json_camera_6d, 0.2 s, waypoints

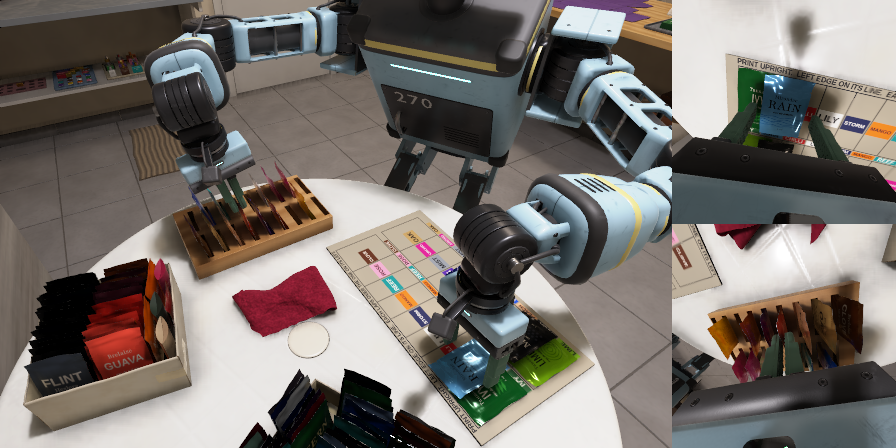R -179 -38 741, 18 66 73, -85 48 -23, 5. L 193 190 590, 6 81 58, -46 -49 74, 73. Base. Camera 570, 0 -75 -66
{"right": {"position": [-0.179, -0.038, 0.741], "rotation": [0.499, 0.581, -0.643, -0.849, 0.479, -0.225], "gripper": 0.005}, "left": {"position": [0.193, 0.190, 0.590], "rotation": [-0.885, 0.315, -0.344, -0.462, -0.495, 0.736], "gripper": 0.073}, "base": [0.000, 0.000, 0.000]}

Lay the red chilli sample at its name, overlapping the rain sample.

{"right": {"position": [-0.179, -0.078, 0.702], "rotation": [0.497, 0.584, -0.642, -0.867, 0.363, -0.341], "gripper": 0.006}, "left": {"position": [0.186, 0.162, 0.577], "rotation": [-0.962, 0.161, -0.222, -0.273, -0.648, 0.711], "gripper": 0.076}, "base": [0.000, 0.000, 0.000]}
